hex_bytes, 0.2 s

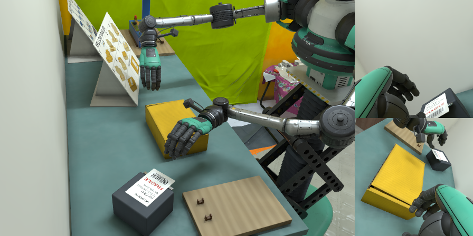R -61 563 1057, 1 100 -3, 18 -3 -98, 36, tips 14 22 125, 21 72 126, 4 72 125, -13 73 122, -27 75 109. L 11 559 656, -48 62 -62, 38 78 49, 28, tips 15 -25 124, 21 -69 126, 4 -68 125, -12 -68 122, -28 -71 109. Base. Camera 689, 2 56 83, 100 -4 0

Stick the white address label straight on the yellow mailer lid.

800800800800800800A108008008008008008008008008008008008008008008007EC8AC8B9800816812B42800800800800800800800800800800800800800800800800800800
